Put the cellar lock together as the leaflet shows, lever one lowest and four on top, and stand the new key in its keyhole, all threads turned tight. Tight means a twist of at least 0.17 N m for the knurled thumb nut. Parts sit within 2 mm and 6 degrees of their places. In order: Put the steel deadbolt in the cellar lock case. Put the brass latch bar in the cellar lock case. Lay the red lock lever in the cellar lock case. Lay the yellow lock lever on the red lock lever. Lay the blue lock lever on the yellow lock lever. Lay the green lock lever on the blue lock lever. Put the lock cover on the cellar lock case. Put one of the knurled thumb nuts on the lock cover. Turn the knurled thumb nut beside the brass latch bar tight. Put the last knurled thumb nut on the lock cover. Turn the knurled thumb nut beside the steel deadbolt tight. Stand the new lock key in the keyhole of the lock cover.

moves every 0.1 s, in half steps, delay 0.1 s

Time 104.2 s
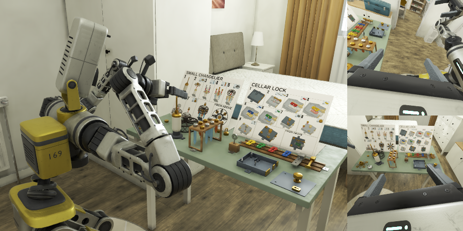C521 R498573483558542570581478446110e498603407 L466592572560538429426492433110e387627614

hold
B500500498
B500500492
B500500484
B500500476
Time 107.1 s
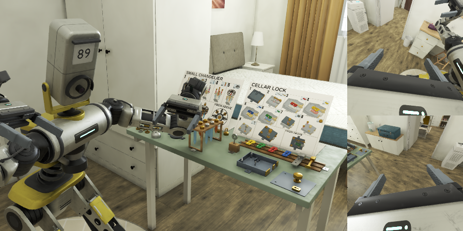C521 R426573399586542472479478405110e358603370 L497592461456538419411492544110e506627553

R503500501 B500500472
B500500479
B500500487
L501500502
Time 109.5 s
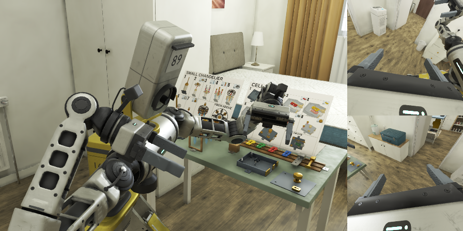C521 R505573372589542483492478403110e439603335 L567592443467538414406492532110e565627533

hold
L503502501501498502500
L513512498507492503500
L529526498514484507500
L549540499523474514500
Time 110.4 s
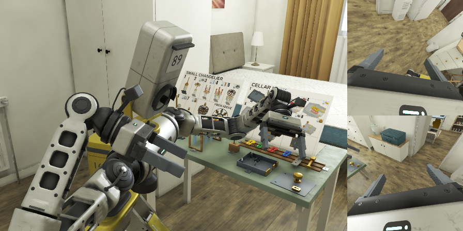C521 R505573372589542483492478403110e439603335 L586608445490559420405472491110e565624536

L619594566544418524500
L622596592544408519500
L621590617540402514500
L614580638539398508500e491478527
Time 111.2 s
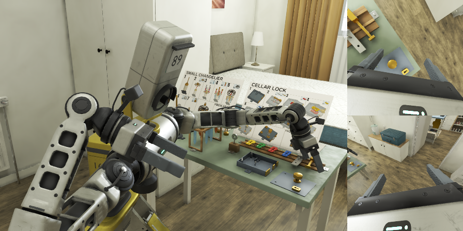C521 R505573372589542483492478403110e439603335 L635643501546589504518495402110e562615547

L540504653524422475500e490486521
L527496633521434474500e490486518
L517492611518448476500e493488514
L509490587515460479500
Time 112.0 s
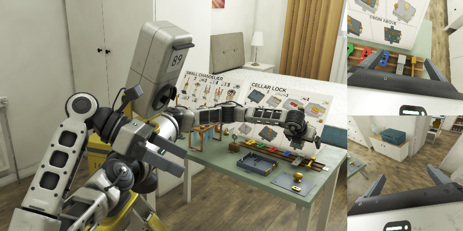C521 R505573372589542483492478403110e439603335 L642642539548570553575500433110e559613553

hold
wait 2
L500518500500500500460
L500536500500500500460
L500538500500500500460
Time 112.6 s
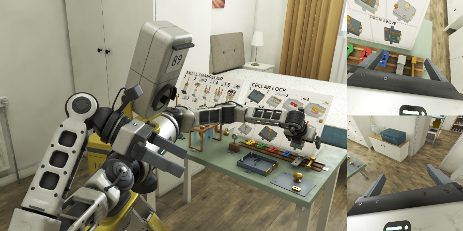C521 R505573372589542483492478403110e439603335 L643643539548570553574500433107e559613553

L500526500500500500466
L500512500
hold
hold
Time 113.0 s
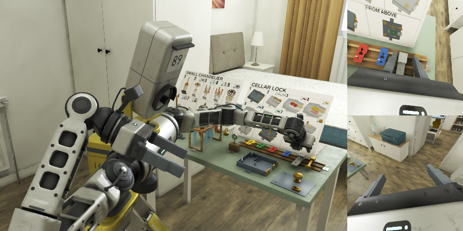C521 R505573372589542483492478403110e439603335 L643649539548570553574500433041e558615553

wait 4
L496516501
L494530502
L497538502
L500536500
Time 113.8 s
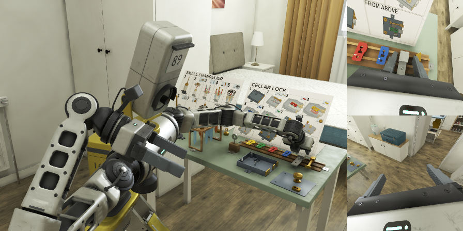C521 R505573372589542483492478403110e439603335 L642653539548570553575500433041e558616553

L500528500
L500518500
L500510500
hold
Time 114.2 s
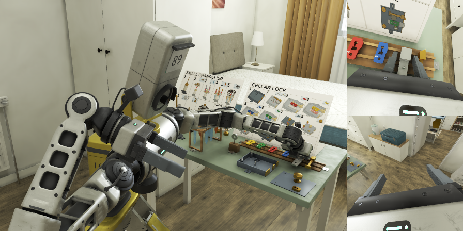C521 R505573372589542483492478403110e439603335 L642659540548570553574500433041e557618553

hold
L500498500500498500475
hold
hold
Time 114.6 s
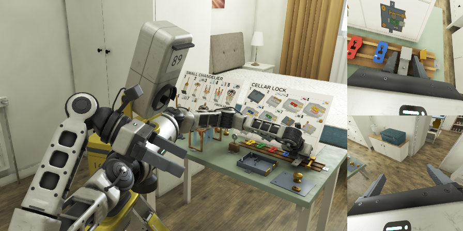C521 R505573372589542483492478403110e439603335 L642659539547570553575500434027e558619553

hold
hold
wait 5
L496480498500504500500
L490462495500510500500
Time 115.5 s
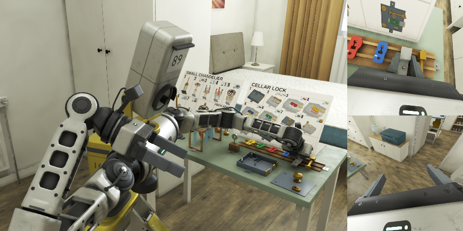C521 R505573372589542483492478403110e439603335 L642659539547570553575500434028e558619553

L475464488500530500500
L463476479500548500500
L450484475500558500500
L448488472500562500500
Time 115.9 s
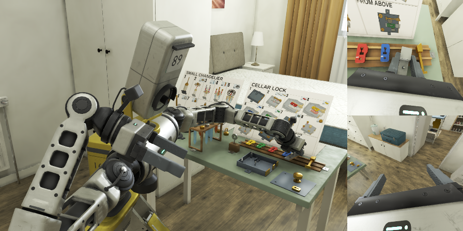C521 R505573372589542483492478403110e439603335 L635652536560570539554500416028e551615562

L445492471500562500500
L444494469500562500500
L442496469501564502500
L442498469499564503500
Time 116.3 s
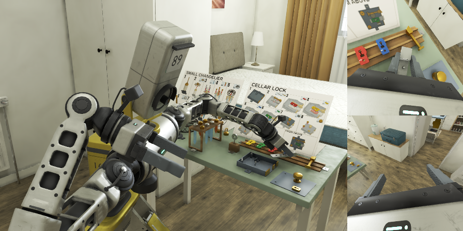C521 R505573372589542483492478403110e439603335 L623650530571570507510500400028e535610575

L440500470498564501500
L440502470500564500500
L441506472500560500500
L445506474498554501500e457486511
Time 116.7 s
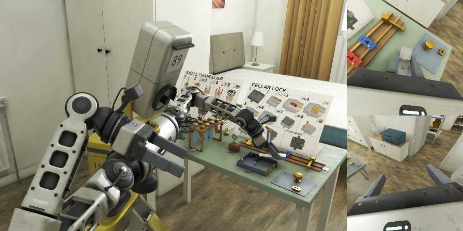C521 R505573372589542483492478403110e439603335 L610651523566570474463500407028e519603582

L454510480500546500500
L466512484499536498500
L477516491497522499500
L490516495500510500500
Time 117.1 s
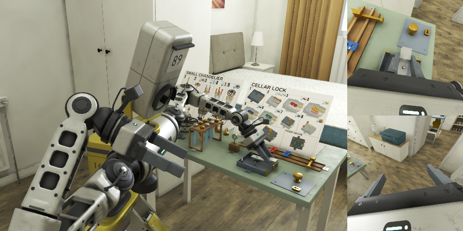C521 R505573372589542483492478403110e439603335 L601653519555570454436500423028e512600584

L496510498500504500500
hold
L498500501500500500500
hold
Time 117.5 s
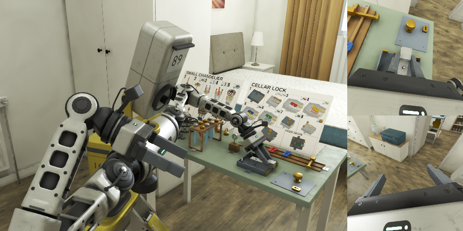C521 R505573372589542483492478403110e439603335 L600655519553570452434500425028e512600584

hold
L500498500
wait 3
L500500500
L500504500
L500508500
L500508500
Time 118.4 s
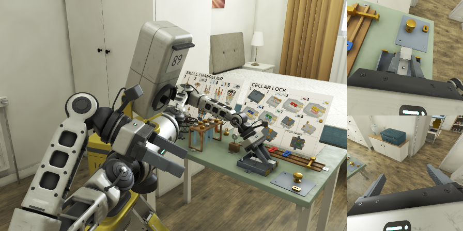C521 R505573372589542483492478403110e439603335 L600656519553570452434500425028e512600584

L500508500
L500510500
L498512501
L500500500500500500500
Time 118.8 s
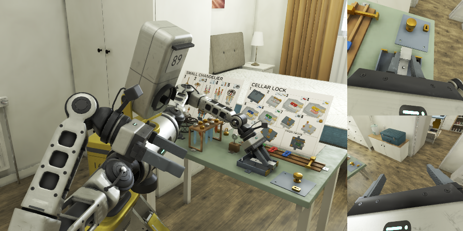C521 R505573372589542483492478403110e439603335 L600657518554569452434500425028e512600584

L498500501
hold
hold
L500500500
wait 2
L498500501501502502500
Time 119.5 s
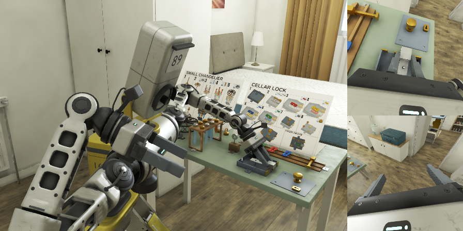C521 R505573372589542483492478403110e439603335 L600657519554569452434501425028e512600584

hold
hold
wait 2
L500502500
L502504499498498501500
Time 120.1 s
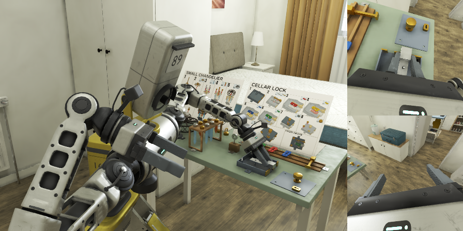C521 R505573372589542483492478403110e439603335 L600657519554570452433500426028e512600584

L502508499
L500512500
L500516500
L500500500500500500500
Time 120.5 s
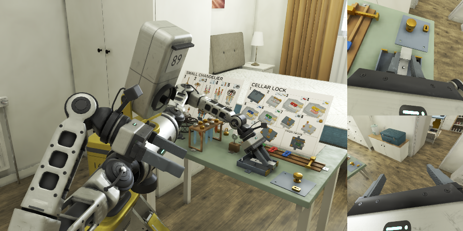C521 R505573372589542483492478403110e439603335 L600657519555568452434500425028e512600584

L500500500502500503500
hold
hold
hold
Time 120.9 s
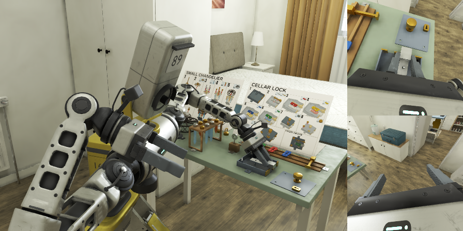C521 R505573372589542483492478403110e439603335 L600657519554569452434500425028e512600584

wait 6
L500496500499500503500
L498492501499502503500
L500490500
hold
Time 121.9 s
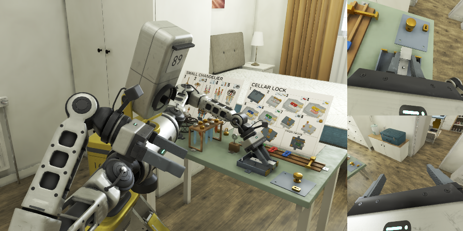C521 R505573372589542483492478403110e439603335 L600656519553570452433499426028e512600584

hold
hold
hold
L500500500
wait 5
L500500500499498498500
L498502501498498497500
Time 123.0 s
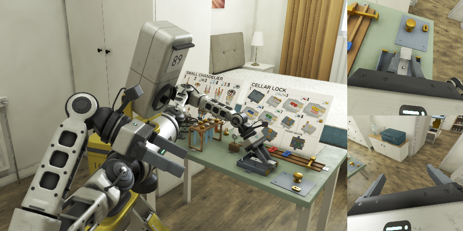C521 R505573372589542483492478403110e439603335 L600656519553570452433499426028e512600584

L498506501499500496500
L500508500
L499510498
L498512501
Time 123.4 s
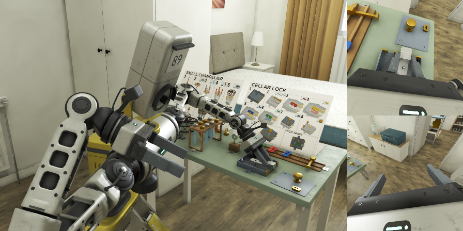C521 R505573372589542483492478403110e439603335 L600657519555568452434501425028e512599584

L498516501
L500500500
L500500500501500504500
L500500500
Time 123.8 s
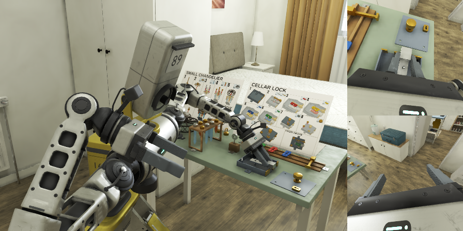C521 R505574372589542483492478403110e439603334 L600657519555568452434501425028e512599584

hold
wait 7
L498502501
L498506501
L498510501501500502500
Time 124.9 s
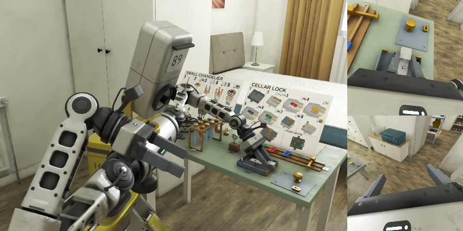C521 R505573372589542483492478403110e439603335 L600657519555568451434500425028e512599584

L498514501
L498518501
L500500500501500502500
hold
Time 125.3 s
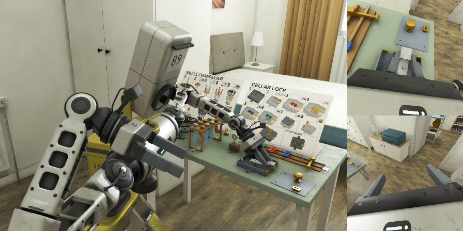C521 R505573372589542483492478403110e439603334 L600657519556567451433501425028e511599584

L502498499
hold
hold
hold
L500498500501500502500
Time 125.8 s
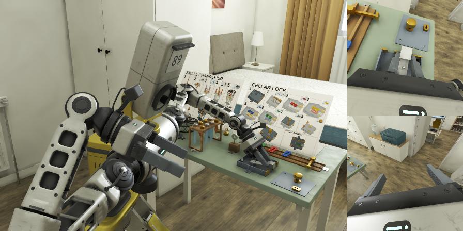C521 R505573372589542483492478403110e439603335 L600657519555568452434501425028e512599584

hold
hold
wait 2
L502492499499500503500
L502486499
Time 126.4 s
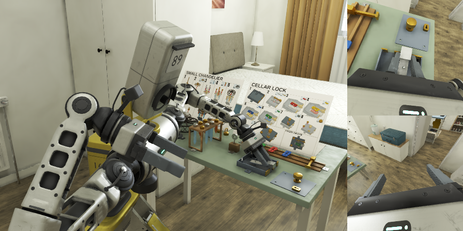C521 R505573372589542483492478403110e439603335 L600657519555569452434501425028e512599584

L502490499501500502500
L501496497
hold
hold
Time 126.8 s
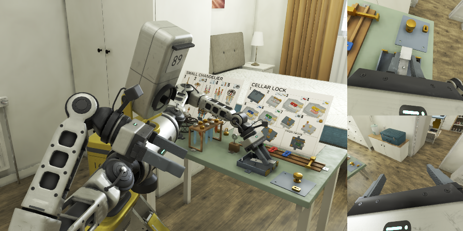C521 R505573372589542483492478403110e439603335 L600655519553570452434500425028e512599584

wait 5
L501500502
hold
hold
L500500500
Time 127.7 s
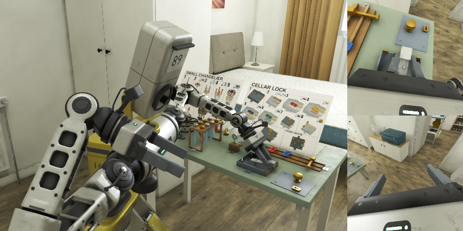C521 R505573372589542483492478403110e439603335 L600656519553570452434500425028e512599584

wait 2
L500502500502500503500
L500504500505500504500
L499506498504502502500
L499510498
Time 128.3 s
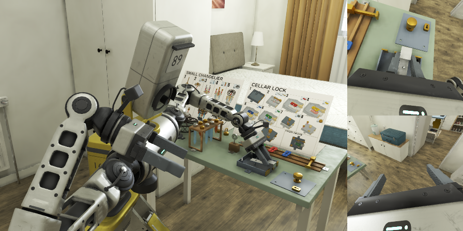C521 R505573372589542483492478403110e439603335 L600656519552572454433500425028e513600583

L502512499
L502510499
L502508499
L502510499
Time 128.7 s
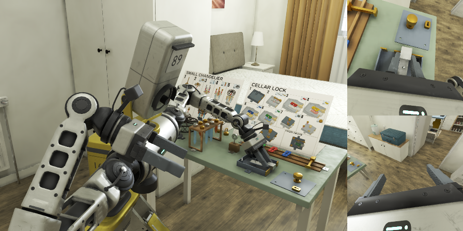C521 R505573372589542483492478403110e439603335 L600659519551573454433500426028e514600583

L502510499
L502510499
L502510499
L502508499
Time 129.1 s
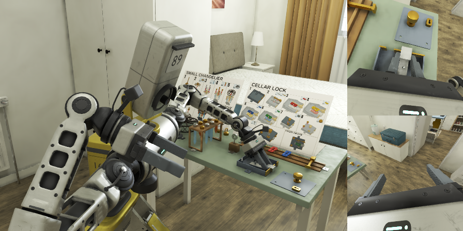C521 R505573372589542483492478403110e439603335 L600661519551573454433500426028e515600583

L502506499
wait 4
L500500500500500500500
hold
hold
hold
L500500500500500500510
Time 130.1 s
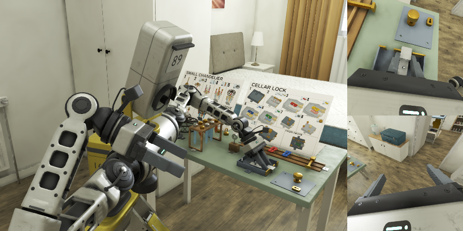C521 R505573372589542483492478403110e439603335 L600662518551573454433500426028e515601583

L500500500500500500508
hold
hold
L500492500
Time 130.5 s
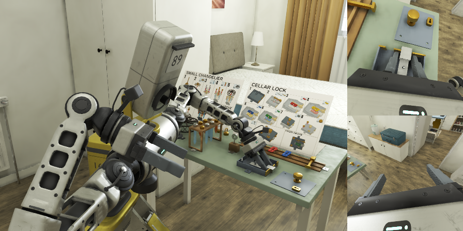C521 R505573372589542483492478403110e439603335 L600662518551573454433500426036e515601583

L500474500
L511458502500492500494
L535450506501470502500
L563446512500450500500
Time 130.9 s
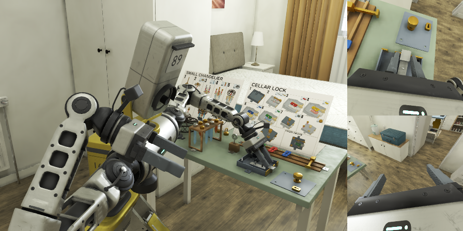C521 R505573372589542483492478403110e439603334 L602655519553573457437500422030e514600583

L572454515501438502500
L577460519501432502500
L580466520500430500500
L577474519500430500500
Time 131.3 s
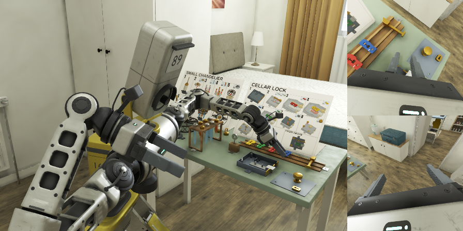C521 R505573372589542483492478403110e439603335 L618646522566574486479500402030e526605580

L572482520501430502500
L570490519501430502500e593522430
L569498517500430500500e587516422
L567504516500432500500
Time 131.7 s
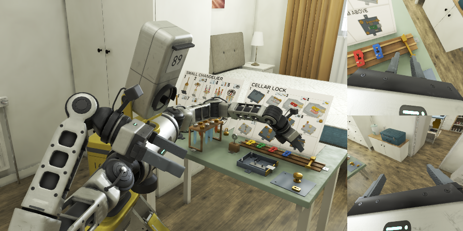C521 R505573372589542483492478403110e439603335 L634642527563574521532499405030e546612567

L562512515499434503500
L553520511501440502500
L542534509501452502500
L530540506500466500500
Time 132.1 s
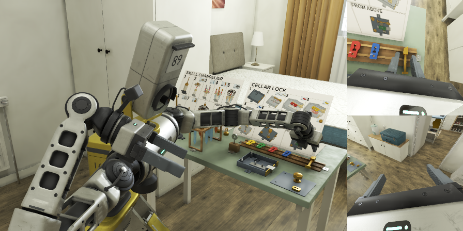C521 R505573372589542483492478403110e439603335 L647645530546575547572500431030e562615547

L517536504500482500500
L506526501
hold
L500504500
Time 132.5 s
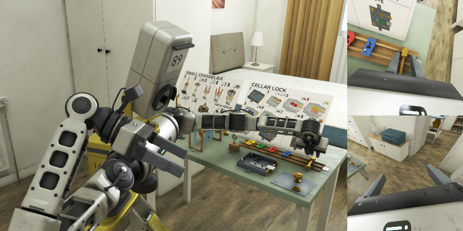C521 R505573372589542483492478403110e439603335 L650651530539575553580500440030e566616538

hold
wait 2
L497520499
L496540498
L497540499
